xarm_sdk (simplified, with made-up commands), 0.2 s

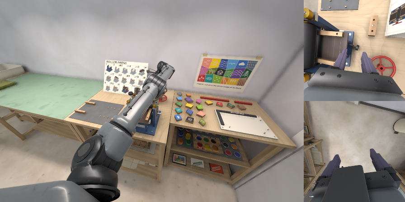R 420 -330 260, 0 0 -100, 0 -100 0, 94. L 255 820 162, -43 -10 -90, 39 88 -28, 44. Base. Head 83 36. Camera 171 87 602, 10 80 -59, 99 -12 0
right.set_servo_cartesian([420.3, -330.3, 260.0, 180.0, 0.0, 0.0])
right.set_gripper_position(850)
left.set_servo_cartesian([254.8, 820.3, 161.6, -162.5, -20.0, 149.9])
left.set_gripper_position(399)
base.move(0.0, 0.0, 0.0)
head.move(83.0, 36.5)

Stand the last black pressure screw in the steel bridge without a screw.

right.set_servo_cartesian([420.2, -330.3, 259.8, 180.0, 0.0, 0.0])
left.set_servo_cartesian([253.1, 824.5, 152.6, -164.4, -21.1, 159.7])
head.move(82.9, 36.5)
